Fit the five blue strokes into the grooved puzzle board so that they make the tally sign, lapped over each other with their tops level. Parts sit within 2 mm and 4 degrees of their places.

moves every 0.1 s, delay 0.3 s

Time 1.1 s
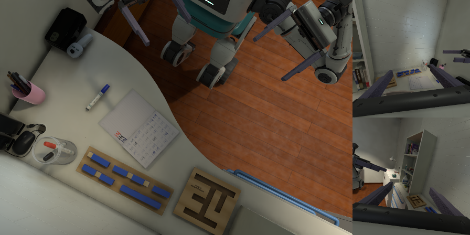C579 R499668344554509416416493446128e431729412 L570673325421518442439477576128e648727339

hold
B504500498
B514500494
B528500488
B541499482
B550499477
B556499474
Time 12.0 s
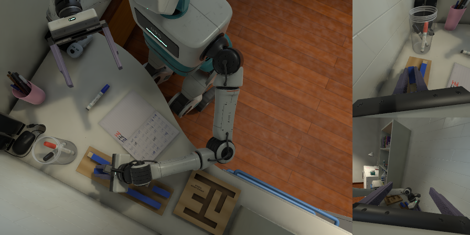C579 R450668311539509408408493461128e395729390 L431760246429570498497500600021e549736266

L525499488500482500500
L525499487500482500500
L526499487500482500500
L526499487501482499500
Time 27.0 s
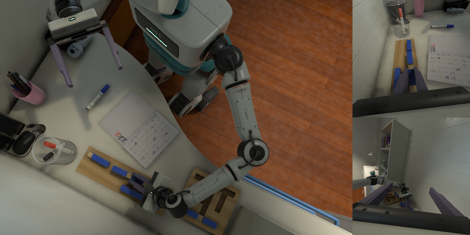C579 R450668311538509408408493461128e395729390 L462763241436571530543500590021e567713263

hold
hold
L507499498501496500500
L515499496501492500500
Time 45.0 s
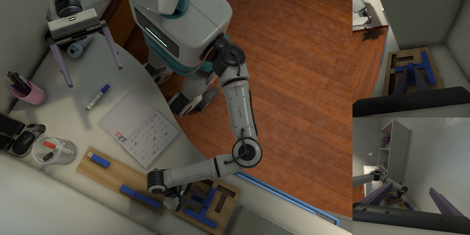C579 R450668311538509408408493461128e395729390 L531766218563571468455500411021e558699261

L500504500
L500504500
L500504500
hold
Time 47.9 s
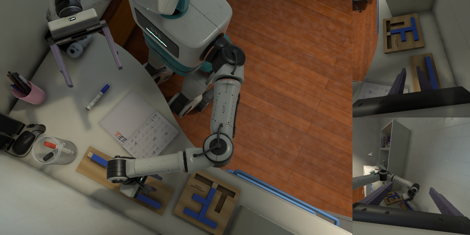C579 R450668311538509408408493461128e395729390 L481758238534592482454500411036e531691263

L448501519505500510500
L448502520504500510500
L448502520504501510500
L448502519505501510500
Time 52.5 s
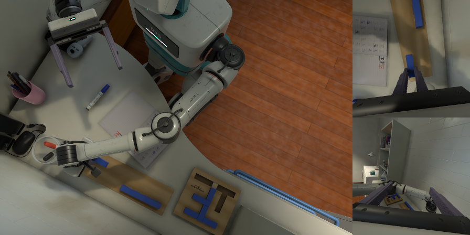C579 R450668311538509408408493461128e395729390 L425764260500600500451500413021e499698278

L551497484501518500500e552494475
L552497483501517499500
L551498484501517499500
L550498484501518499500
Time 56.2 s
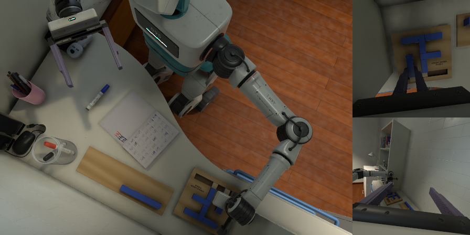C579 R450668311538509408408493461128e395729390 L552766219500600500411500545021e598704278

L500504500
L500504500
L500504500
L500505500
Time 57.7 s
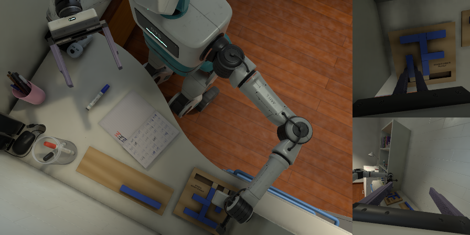C579 R450668311538509408408493461128e395729390 L551771219500600499411500545021e598705278

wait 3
L500493500500502500500
L498485500499504501500
L494483500497506502500
L489484500496510502500
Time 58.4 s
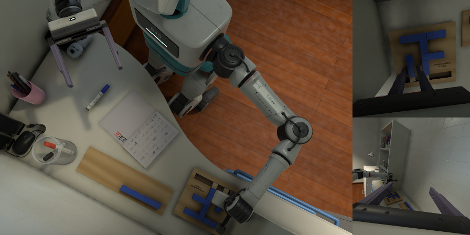C579 R450668311538509408408493461128e395729390 L552771219500600500411500545036e598705278

L481486500494513503500
L475489500494515505500
L473492500494516505500
L472495500494516506500
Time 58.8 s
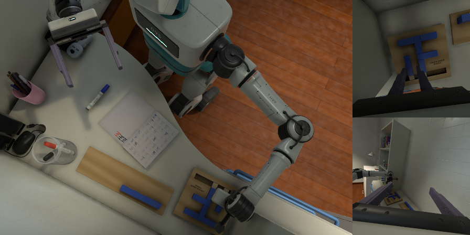C579 R450668311538509408408493461128e395729390 L548764219496600495417500556036e599704279

L471496500495516506500
L472497500495516506500
L472497500495515507500
L472497500496515507500
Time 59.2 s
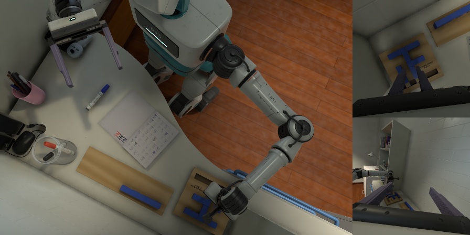C579 R450668311538509408408493461128e395729390 L536760219486598487433500574036e599704278

L472497500496516507500
L472497500496516508500
L472497500497516508500
L472498500498516508500e492496494
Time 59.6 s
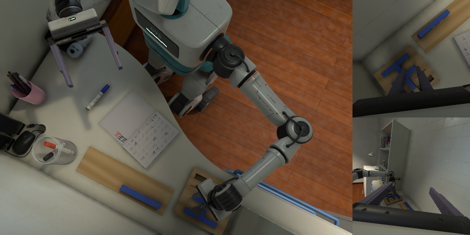C579 R450668311538509408408493461128e395729390 L523759219473595486453500588036e597704277

Re500500502 L472499500498515508500e491495494
L473499500498515508500
L473499500499516508500
L473499500499516508500
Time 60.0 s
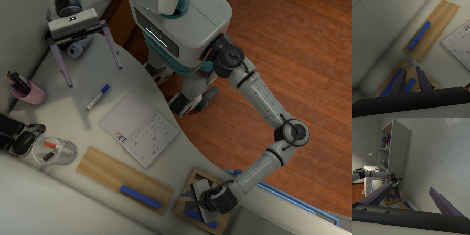C579 R450668311538509408408493461128e395729390 L510758219459591490476500597036e594703274

L473499500500516509500
L473499500500516509500
L473500500500515508500
L473500500501515508500
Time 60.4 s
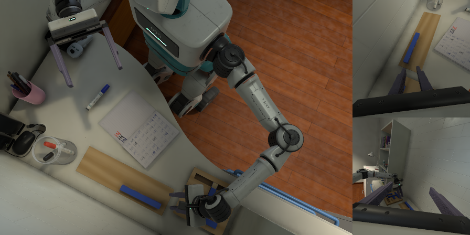C579 R450668311538509408408493461128e395729390 L498758219447585500501500600036e587703270

Re499500500 L473501499502516508500e467502486
L474503499502516507500
L477503499501513506500
L482507500502509505500
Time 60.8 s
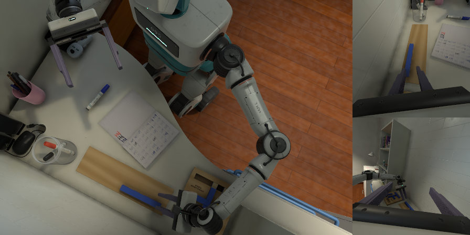C579 R450668311538509408408493461128e395729390 L486758219438577516525500597036e574704264

L488509500501505503500
L493510500500503501500
L497507500
L499504500
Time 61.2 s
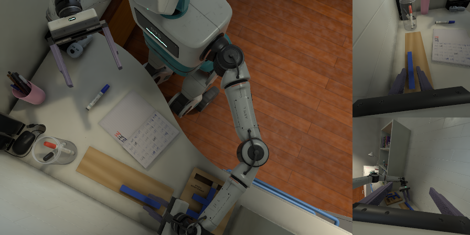C579 R450668311538509408408493461128e395729390 L477760219436571530542499591036e561707261

L500502500
hold
hold
hold
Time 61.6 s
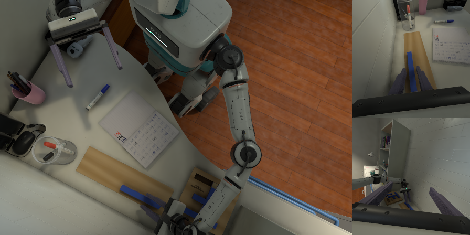C579 R450668311538509408408493461128e395729390 L475763219436571531544500590036e560708261

hold
L500505499
L500511499
L500514500
L500513500
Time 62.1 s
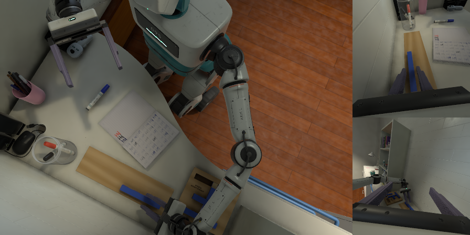C579 R450668311538509408408493461128e395729390 L475764219436571531544500590036e559709261

L500510500
L500507500
hold
hold
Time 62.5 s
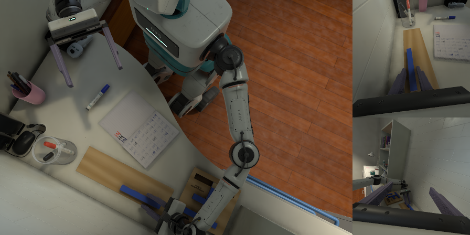C579 R450668311538509408408493461128e395729390 L475769219437571531544500590036e558711261

L500500500500500500464
hold
hold
hold
hold
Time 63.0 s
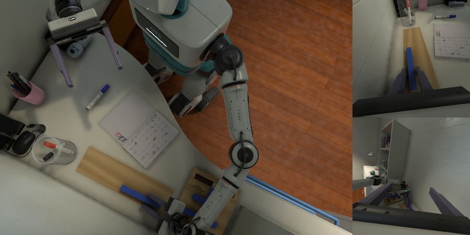C579 R450668311538509408408493461128e395729390 L475770219436571531544500590030e558712261

hold
L500499500
L500495500
L501489500
L501482500
L500480500
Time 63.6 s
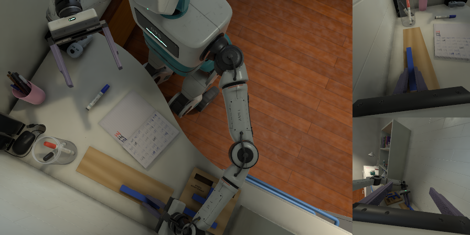C579 R450668311538509408408493461128e395729390 L475770219437571531544500590021e558711261

L499487500
hold
hold
L503499502500496501500
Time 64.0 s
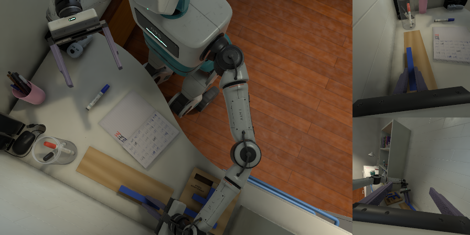C579 R450668311538509408408493461128e395729390 L475762219436571531544500590021e559708261

L507498502500491500500
L510498501500487500500
L511499502500484500500
L511499503500482501500
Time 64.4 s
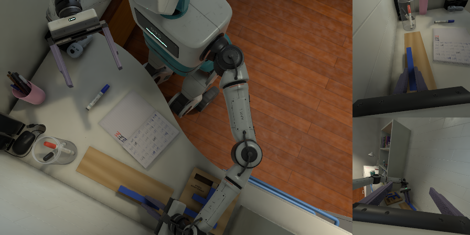C579 R450668311538509408408493461128e395729390 L476762219435571528539500592021e566708262

L511497503501482501500
L512498502501483500500
L512499502500483500500
L512499503500482500500
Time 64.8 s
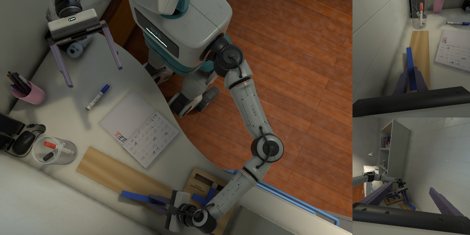C579 R450668311539509408408493461128e395729390 L481761220430571510515501599021e582707268

L512498503501482500500
L512498502501483500500
L512499502500483500500
L512499502500482500500
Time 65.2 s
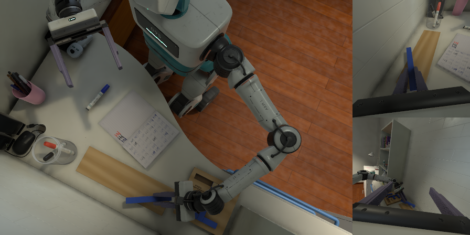C579 R450668311539509408408493461128e395729390 L486761221430571491487500599021e594706274

L512499503501482500500
L512499503501482500500
L512499502500482500500
L512499502500482500500
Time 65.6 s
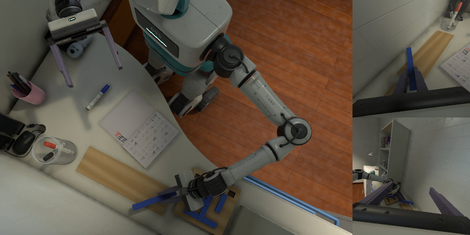C579 R450668311539509408408493461128e395729390 L492760222435571472461500592021e600705280

L512499502500481500500
L512499502500481500500
L513498502500482500500
L513498502500482500500
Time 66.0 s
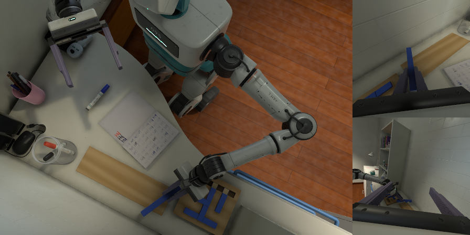C579 R450668311538509408408493461128e395729390 L497760223445571456437500578021e603705283

L513499502500482500500
L512500503501482500500
L512500503501482500500
L513499503500482500500
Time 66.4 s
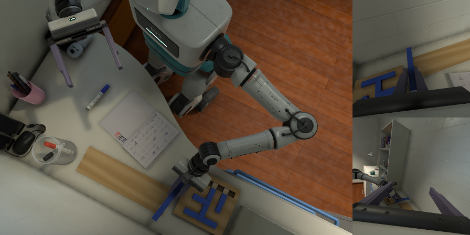C579 R450668311538509408408493461128e395729390 L503759224460571442418500557021e602705282

L513499504500482500500
L513500503500482500500
Re500500500 L512500503500482500500e482497486
L512499504500482500500
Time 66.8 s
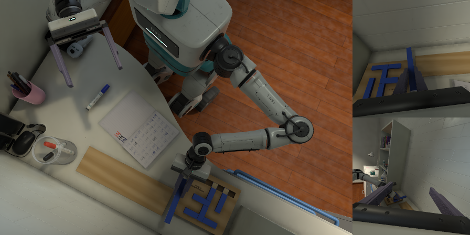C579 R450668311538509408408493461128e395729390 L509758226477571433405500532021e598705278

L513498503500482499500
L514501504501482499500
L513500504500482500500
L512500504500482500500
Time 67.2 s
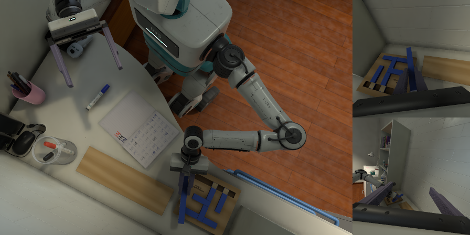C579 R450668311538509408408493461128e395729390 L514758227496571429400499505021e591704272

L512500504500482499500
L513500504500482499500
L513500504500482500500
L513500504500482500500
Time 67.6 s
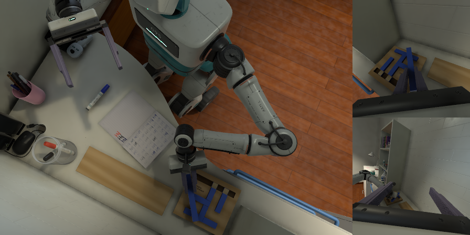C579 R450668311538509408408493461128e395729390 L520758229516571431403500477021e583704268

L512500504500482500500
Re500501500 L512501504500482500500e486492495
L513501504500482500500e485484496
L513500505500482500500e487481497
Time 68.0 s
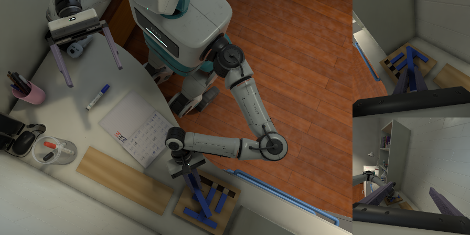C579 R450668311538509408408493461128e395729390 L526758231535571439413500451021e576705265

L513501505500482500500e488482498
L512501504500482500500e488487498
L512501505500483500500e491489499
L511502504500486500500e493494499
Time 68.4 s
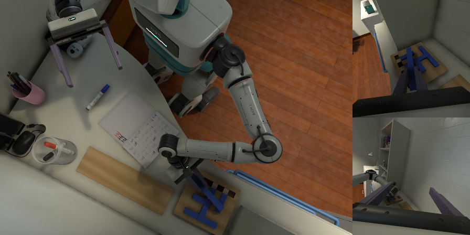C579 R450668311538509408408493461128e395729390 L531759233550571451430500428021e571697264

L509503503500489500500e495498499
L507506503500492500500e497500499
L506507502500496500500e500502500
L503505502
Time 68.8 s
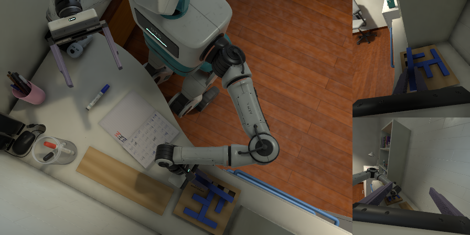C579 R450668311538509408408493461128e395729390 L536759234561571464449500414021e568694263

L501503501
hold
hold
hold
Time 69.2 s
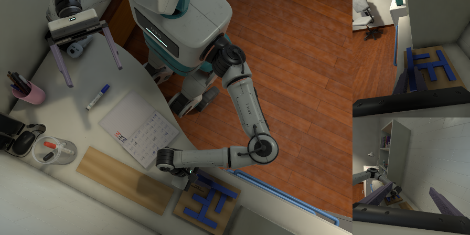C579 R450668311538509408408493461128e395729390 L538762235563571468454500411021e569695263

hold
L500500500500499500500
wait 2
L500503500
L500506500
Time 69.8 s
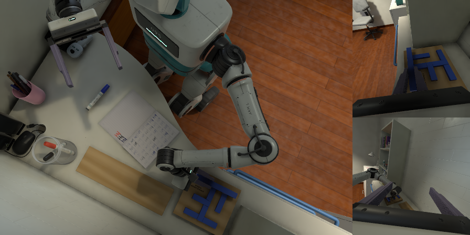C579 R450668311538509408408493461128e395729390 L539762235563571468455500411021e568695263

L500507499
L500506500
L500505500
L500504500
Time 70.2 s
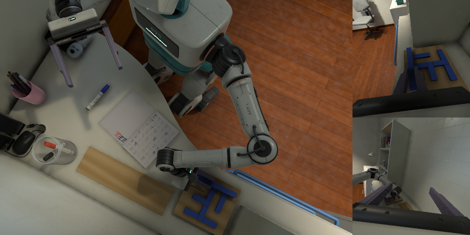C579 R450668311538509408408493461128e395729390 L539764235563571468455500411021e568696263

L500504500
L500505500
L500505500
L500504500
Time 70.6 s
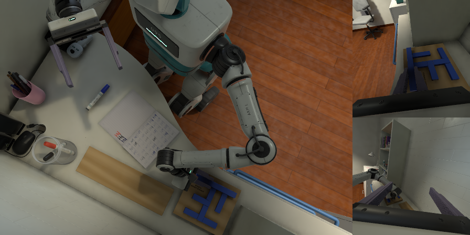C579 R450668311538509408408493461128e395729390 L539766235563571468455500411021e567696263

L500504500
L500504500
hold
hold
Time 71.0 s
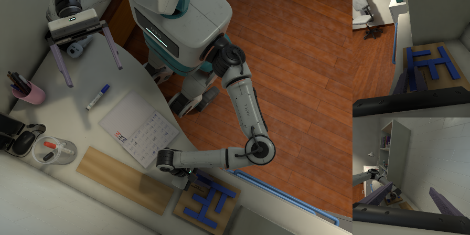C579 R450668311538509408408493461128e395729390 L539768235563571468455500411021e567697263

hold
L500501500500500500515
hold
hold
hold
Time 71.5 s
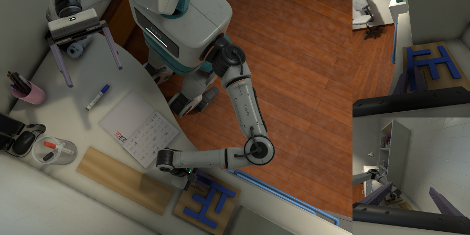C579 R450668311538509408408493461128e395729390 L539769235563571468455500411021e567697262

L500496500
L500489500
L498481501
L495474503e498488501
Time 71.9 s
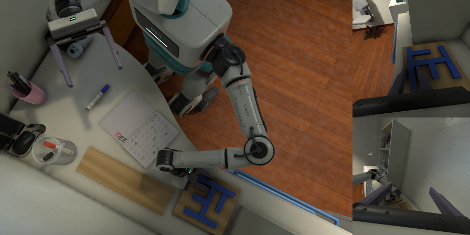C579 R450668311538509408408493461128e395729390 L539769235563571468455500411036e567697262

L488469506500500500540e489477501
L480465510500500500540e479467502
L477467511500499500540e476468503
L479474510500499500538e478473504
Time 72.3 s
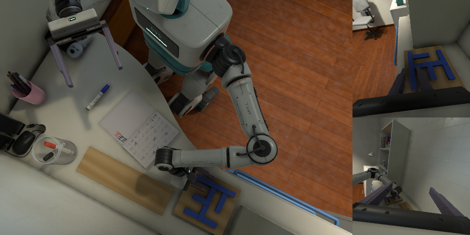C579 R450668311538509408408493461128e395729390 L536758237563571468455500411036e566691263

L484483508e483481504
L489488506e488488503
L494493503e493493502
L498497501
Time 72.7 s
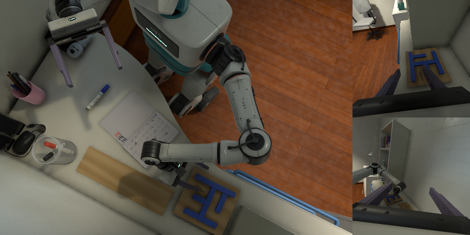C579 R450668311538509408408493461128e395729390 L527746241563571468455500410076e557679265

hold
hold
hold
hold
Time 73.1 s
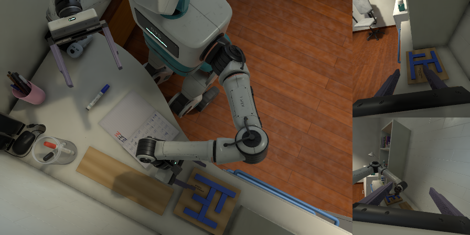C579 R450668311538509408408493461128e395729390 L525744242563571469456500410080e555677265

hold
hold
hold
hold
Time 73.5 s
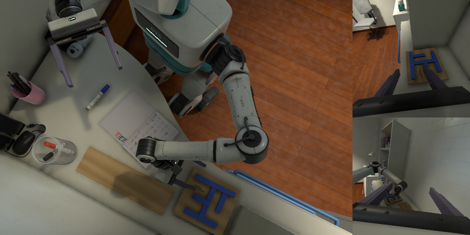C579 R450668311538509408408493461128e395729390 L525744242563571469456500410080e555677265

hold
hold
hold
hold
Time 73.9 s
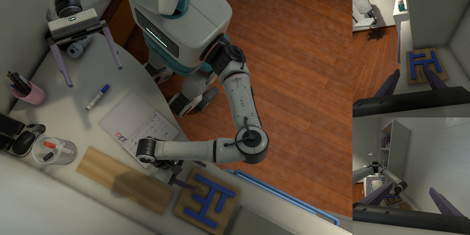C579 R450668311538509408408493461128e395729390 L525744242563571469456500410080e555677265

done
